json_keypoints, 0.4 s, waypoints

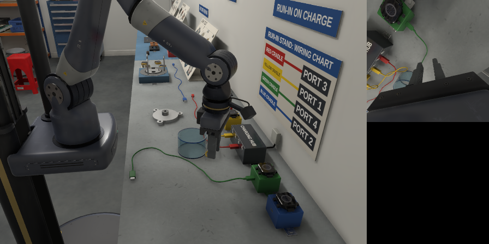R 462 -246 962, 0 1 -100, -48 -88 -1, 27. Base. Camera 305 -851 1379, 11 87 -47, 99 -13 0
{"arm": {"points": [462.5, -246.6, 1082.2, 473.5, -225.1, 962.3, 451.0, -266.4, 962.1]}, "base": [0.0, 0.0, 0.000]}

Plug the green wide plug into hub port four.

{"arm": {"points": [360.1, -220.4, 1083.0, 378.8, -205.6, 963.1, 341.1, -233.5, 963.0]}, "base": [0.3, 0.0, 0.001]}
